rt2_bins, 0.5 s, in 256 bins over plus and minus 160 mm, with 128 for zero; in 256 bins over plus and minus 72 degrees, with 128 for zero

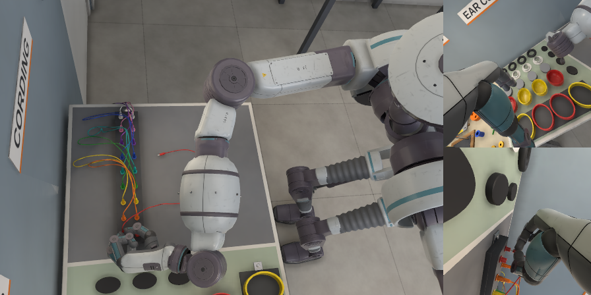R 838 161 53, 41 -83 -37, 90 43 4, 0, tips 24 48 133, 28 68 136, 9 55 81. L 435 518 253, 0 0 -100, -100 0 0, 119, tips 21 14 152, 30 -130 154, 6 -130 154. Base. Camera 805 437 1068, -22 -44 -87, -98 11 19

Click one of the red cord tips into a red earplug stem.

0 126 130 118 128 128 128 255 128 130 127 128 127 126 128 129 126 128 128 128 128 128 128 0 128 128 128 128 128 128 128 128 128 128 128 128
